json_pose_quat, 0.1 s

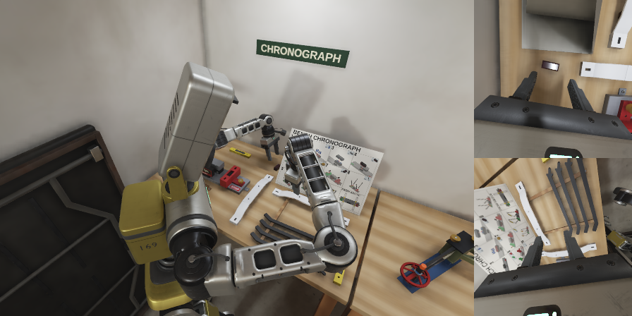R 441 18 292, 24 12 -96, -82 -50 -27, 42. L 546 459 86, 17 -28 -94, -84 -55 1, 62. Base. Camera 63 -502 886, 22 76 -61, 96 -28 -1
{"right": {"position": [0.441, 0.018, 0.292], "rotation": [0.113, -0.864, 0.484, -0.076], "gripper": 0.042}, "left": {"position": [0.546, 0.459, 0.086], "rotation": [0.083, 0.868, -0.468, 0.144], "gripper": 0.062}, "base": [0.000, 0.000, 0.000]}

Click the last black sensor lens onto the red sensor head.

{"left": {"position": [0.556, 0.457, 0.083], "rotation": [0.082, 0.866, -0.468, 0.154]}}
